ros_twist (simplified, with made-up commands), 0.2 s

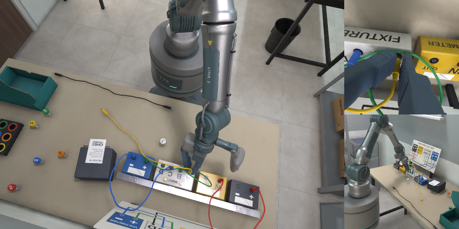R 545 292 73, 42 6 -91, -4 100 5, 10. Base. Camera 712 258 830, -39 -16 -91, -45 89 4

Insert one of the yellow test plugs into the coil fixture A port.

twist: {linear: {x: -0.004, y: -0.002, z: -0.027}, angular: {x: 0.00, y: 0.00, z: 0.00}}
gripper: {position: 0.007}
cmd_vel: {linear: {x: 0.000, y: 0.000}, angular: {z: 0.00}}
